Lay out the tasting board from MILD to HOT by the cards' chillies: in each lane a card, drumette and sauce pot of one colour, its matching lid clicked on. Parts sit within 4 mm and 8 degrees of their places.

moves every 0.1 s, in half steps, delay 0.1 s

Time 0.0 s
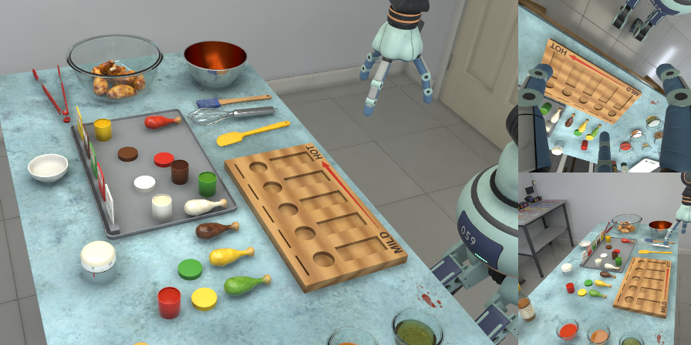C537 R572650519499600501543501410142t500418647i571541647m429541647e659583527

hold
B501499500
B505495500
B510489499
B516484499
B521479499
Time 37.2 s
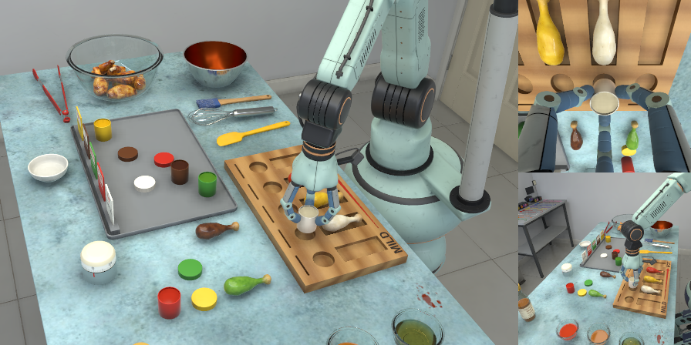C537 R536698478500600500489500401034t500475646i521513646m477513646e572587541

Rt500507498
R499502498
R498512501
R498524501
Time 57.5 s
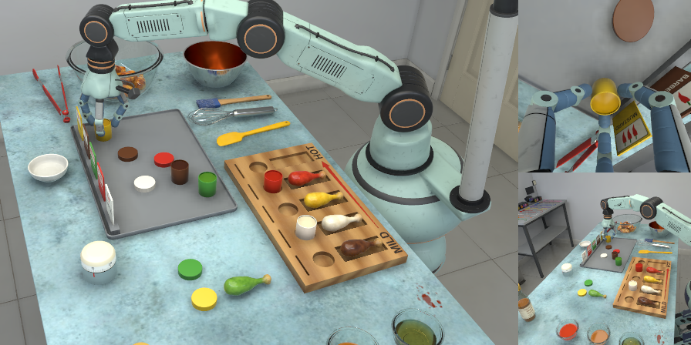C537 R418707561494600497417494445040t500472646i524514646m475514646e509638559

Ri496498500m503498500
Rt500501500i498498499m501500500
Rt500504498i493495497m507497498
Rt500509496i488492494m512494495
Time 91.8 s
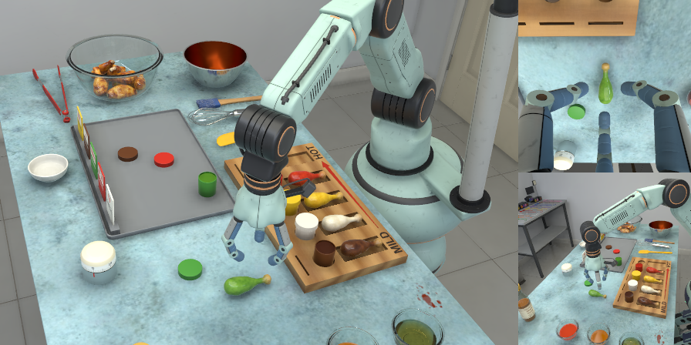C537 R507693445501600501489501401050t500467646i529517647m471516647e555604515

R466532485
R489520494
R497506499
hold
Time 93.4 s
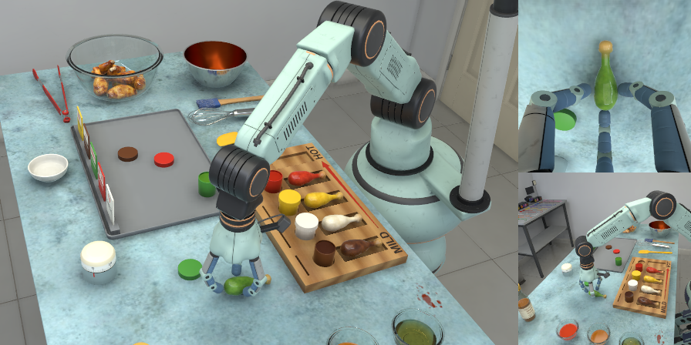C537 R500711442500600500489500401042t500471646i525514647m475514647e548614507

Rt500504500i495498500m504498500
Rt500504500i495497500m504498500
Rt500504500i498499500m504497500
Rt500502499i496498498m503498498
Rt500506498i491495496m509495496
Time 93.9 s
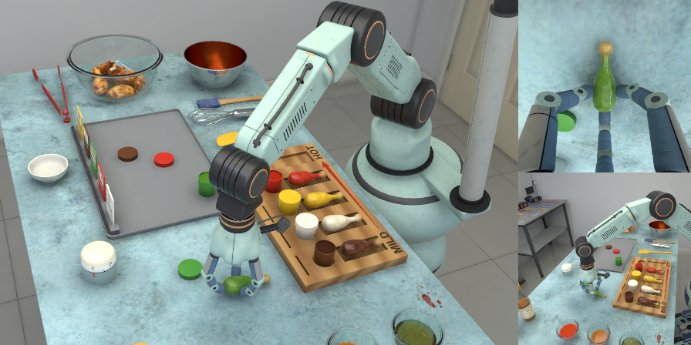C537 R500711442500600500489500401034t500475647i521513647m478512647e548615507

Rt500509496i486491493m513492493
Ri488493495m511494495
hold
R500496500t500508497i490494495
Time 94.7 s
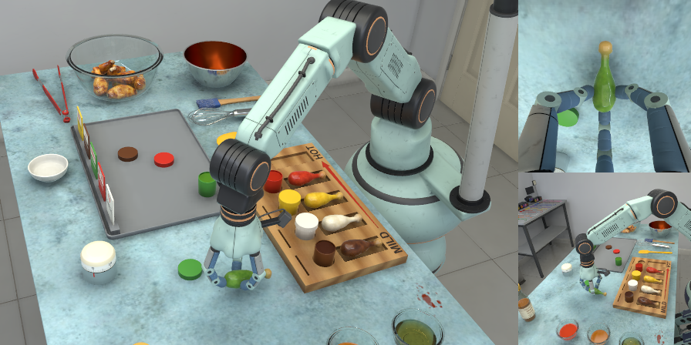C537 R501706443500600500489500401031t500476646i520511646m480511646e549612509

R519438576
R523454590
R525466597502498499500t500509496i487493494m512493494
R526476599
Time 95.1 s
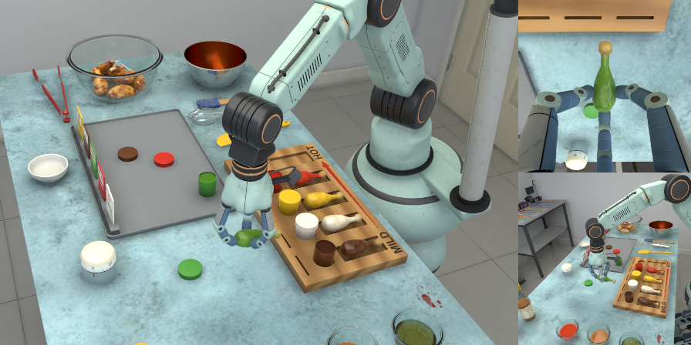C537 R505693458500600500489500401031t500476646i520511646m480511646e556600523

R527484601
R528488603m512493495
R528492603
R528494603502498499500
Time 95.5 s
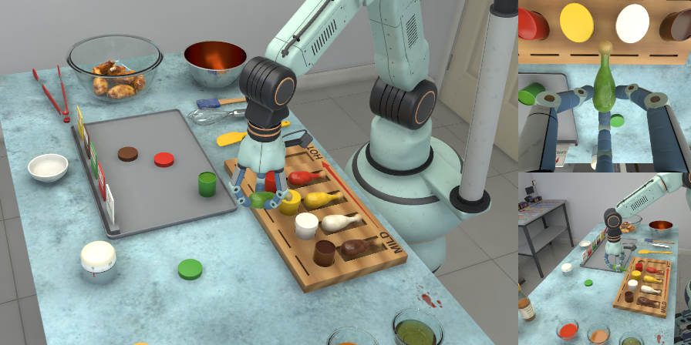C537 R511689480500600500490500400030t500476646i520511646m480511646e566590539

R527496601
R528498603
R527502601
R524504600
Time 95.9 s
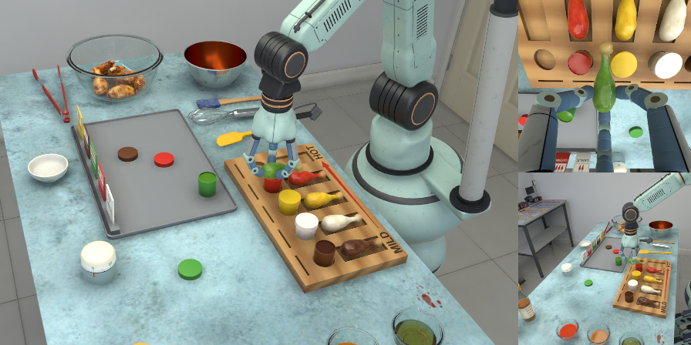C537 R517688503500600500491500400030t500476646i520512646m480511646e578584552

R526510599
R527520601502498499500
R524536594
R520548578
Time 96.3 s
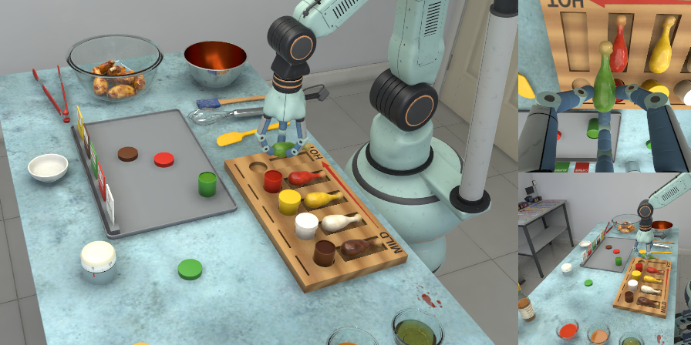C537 R523690525500600500492500400030t500476646i520512646m480511646e590583559

R511550549
R503544525
R501526508
hold
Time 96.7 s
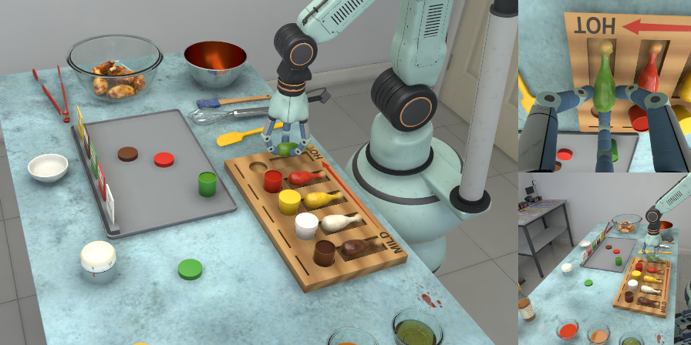C537 R526700537500600500492500400030t500476646i520512646m480511646e591583557

hold
hold
R496510501
R493522503500498500500
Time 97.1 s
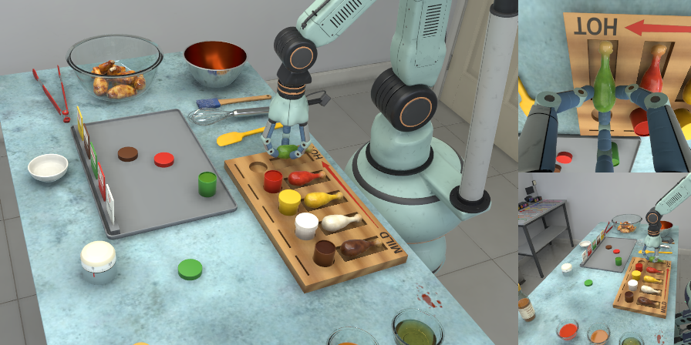C537 R526701537500600501492501400030t500476646i520512646m480511646e590583557

R494524502
R498520501t500507497i491494496m509495496
R500512500t500502499i497498499m503498499
Rt500499500i501501500m499501500
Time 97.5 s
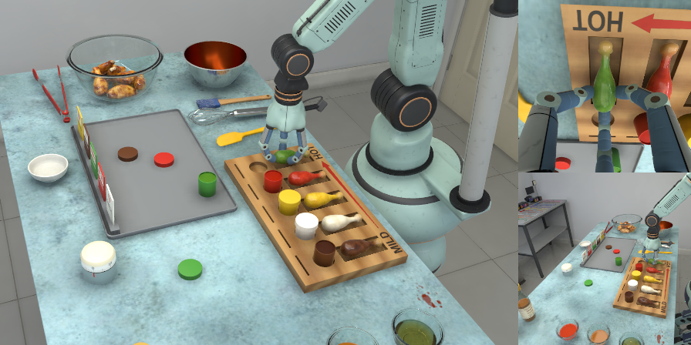C537 R525706538500600501493501400030t500476646i520512646m480511646e586583555

Rt500497500i503502500m497502500
Rt500495500i504502500m496502500
Rt500496500
Rt500498500i503502500m497502500
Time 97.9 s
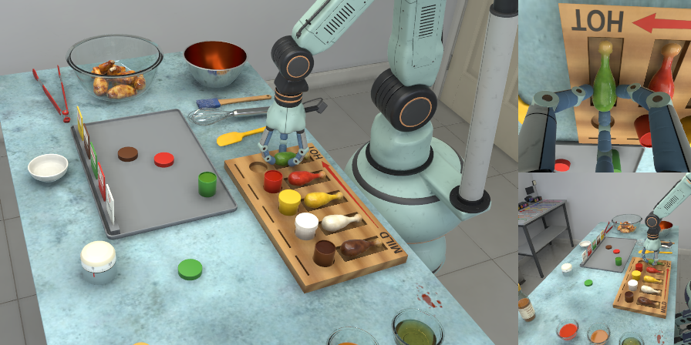C537 R525707538500600501493501400037t500473646i522513646m477513646e585583555

Rt500499500i503502500m497502500
hold
hold
Rt500499500
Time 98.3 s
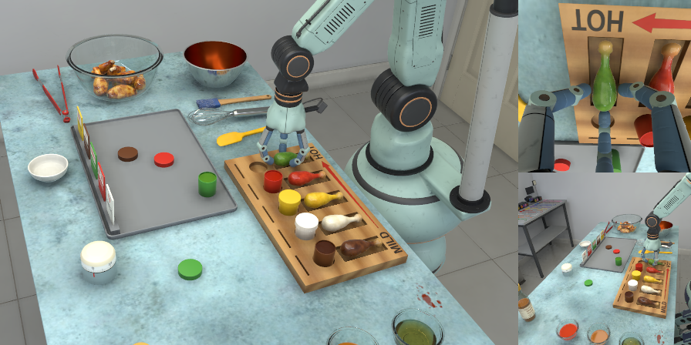C537 R525706538500600501493501400044t500470646i526515646m474515646e585583555

Rt500499501
hold
R498498501
R496480500
R487458499t500494500i506503500m495503500
R461444500t500493500m494504500
R432442501i506503500
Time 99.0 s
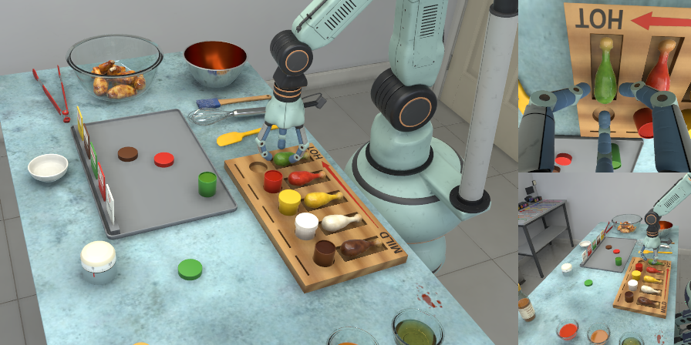C537 R524702538500600501493501400047t500468647i527516646m473516646e588583556

R408454502
R395472501
R393488501
R393494501
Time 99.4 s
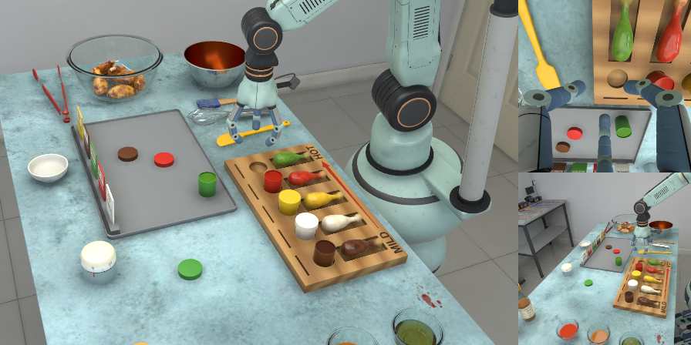C537 R505692538501600501493501400059t500462647i533519647m467519646e578584553

R391498502
R391502502
R393508501499500503500
R395514501
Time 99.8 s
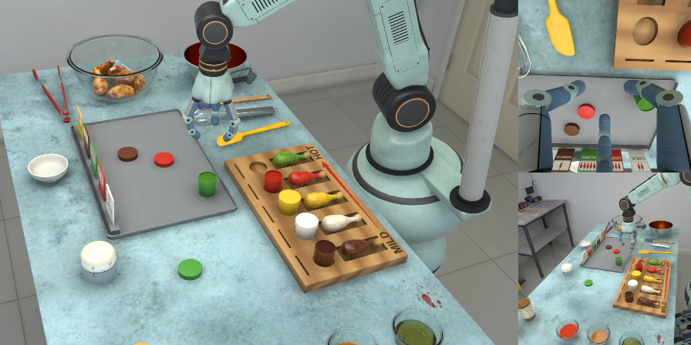C537 R482691539501600501493501400060t500462647i533519647m467519646e559590550

R399528501
R410540501
R440544500
R472540500
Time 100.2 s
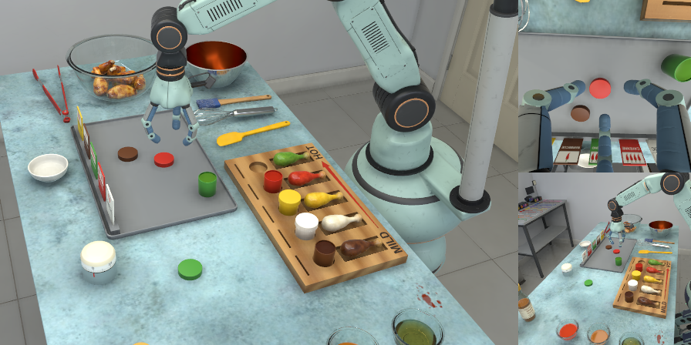C537 R460697539501600501493501400060t500462647i533519647m467519646e540601549

R491524499
hold
hold
hold
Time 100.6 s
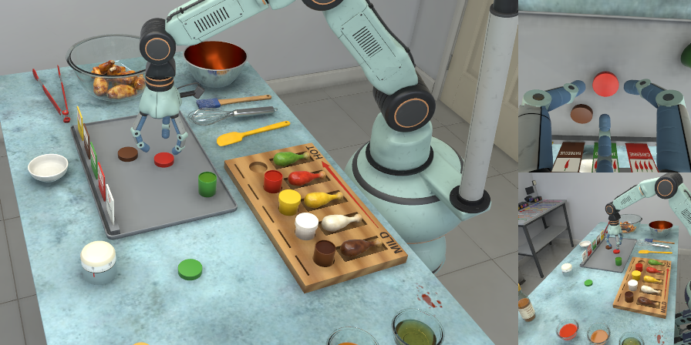C537 R456703539500600501493501400060t500462647i533519647m467519646e536604548

R503514501
R503526501
R503532501
R502534499t500505500i496498500m504498500
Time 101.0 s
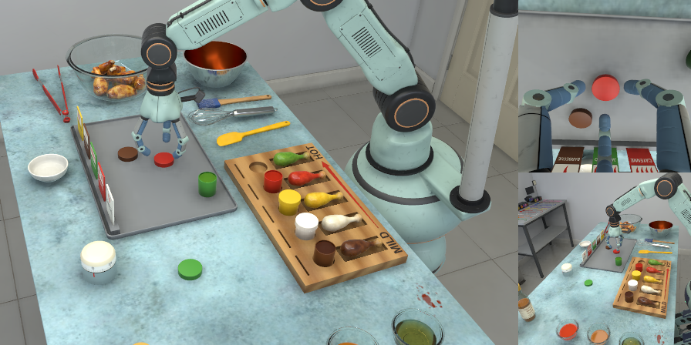C537 R457706539500600501493501400060t500462647i533519647m467519646e535605548

R500530500
R500522500t500505500i496498500m504498500
R500512500t500505500i496498500m504498500
R502504499t500505500i496498500m503498500
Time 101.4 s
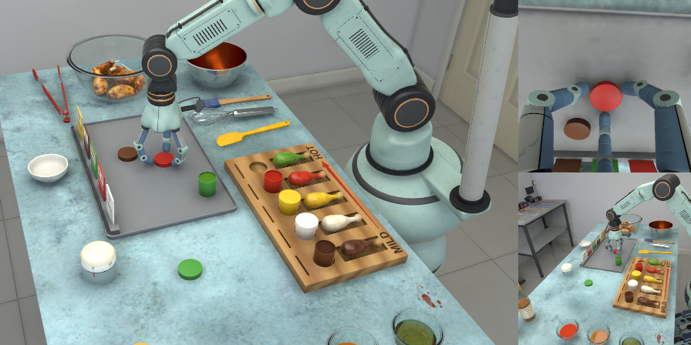C537 R457712539500600501493501400051t500467647i529517646m471517646e533607548

Rt500505500i496498500m503498500
R500500500t500505500i496498500m503498500
Rt500505500i496497500m504498500
Rt500507497i492495497m508495497
Rt500520491i476486487m524486488
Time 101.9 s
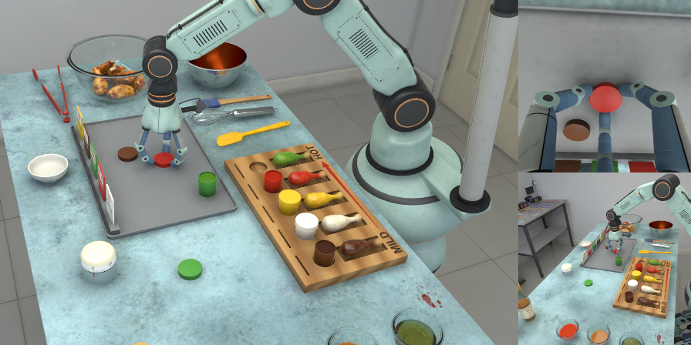C537 R457712539500600501493501400043t500473647i526515647m474516647e533607548

Rt500531483i463478474m537478475
Rt500533481i460477470m540477471
Rt500531481i461478471
R500496500t500531482m539478472
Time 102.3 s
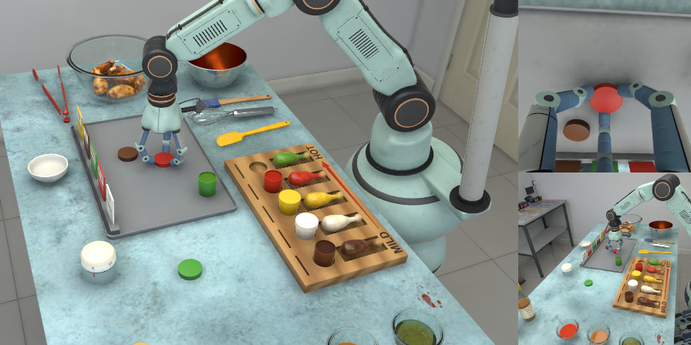C537 R457712539500600501493501400038t500475646i525514646m475514646e533607548

R504480499
R511460496t500530483i460478471
R534444489
R557436480
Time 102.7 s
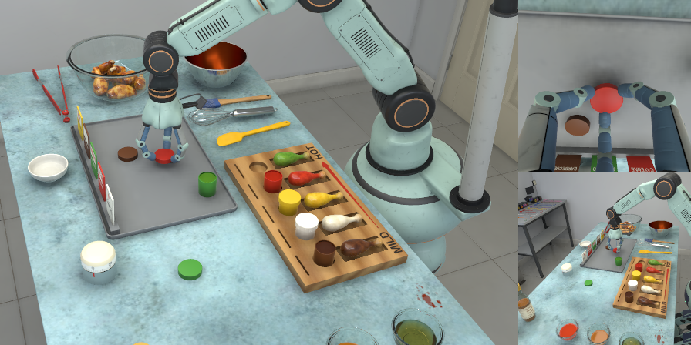C537 R458708539500600500493500400038t500476645i525514646m475515646e535605548

R577442472
R587460466499502498500
R593474463
R597480464499502498500
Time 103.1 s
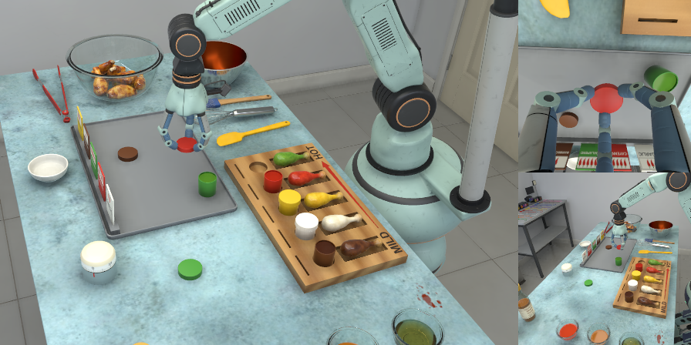C537 R473696533499600500492500400038t500476645i524515646m475515646e550595548

R597486464m540478471
R597490464500502500500
R597494464
R597496464499502498500
